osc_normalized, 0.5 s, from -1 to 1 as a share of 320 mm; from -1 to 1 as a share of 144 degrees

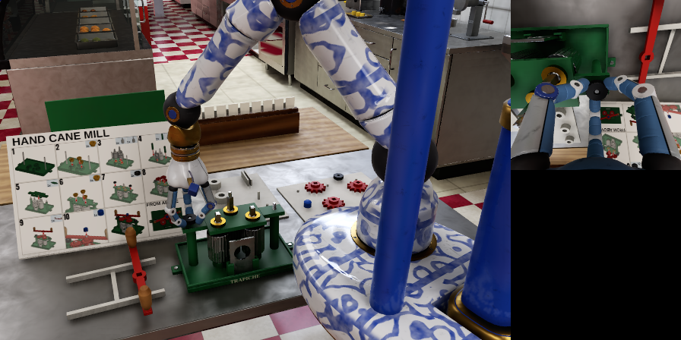R 396 269 137, -2 2 -100, 74 67 0, 23, tips 0 -18 145, 18 10 146, -18 8 145. Base. Camera -417 630 689, 75 -49 -44, -55 -83 -1

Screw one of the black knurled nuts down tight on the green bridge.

[-0.002, 0.004, -0.001, 0.000, -0.001, -0.442, 0.88, 0.000, 0.000, 0.000, 0.000, 0.000, 0.000, 0.004, 0.003, -0.002, 0.000, 0.000, 0.000]
